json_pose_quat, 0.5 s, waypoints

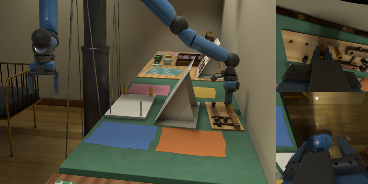R 527 -142 971, 0 0 -100, 0 -100 0, 94. L 249 723 845, 0 0 -100, 99 -12 0, 17. Base. Camera 1902 249 1338, -97 1 -26, 0 100 2
{"right": {"position": [0.527, -0.142, 0.971], "rotation": [0.000, 1.000, 0.000, 0.000], "gripper": 0.094}, "left": {"position": [0.249, 0.723, 0.845], "rotation": [0.001, -0.748, -0.664, 0.000], "gripper": 0.017}, "base": [0.000, 0.000, 0.000]}

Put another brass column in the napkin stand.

{"left": {"position": [0.284, 0.672, 0.992], "rotation": [0.006, -0.810, -0.585, -0.045], "gripper": 0.000}}
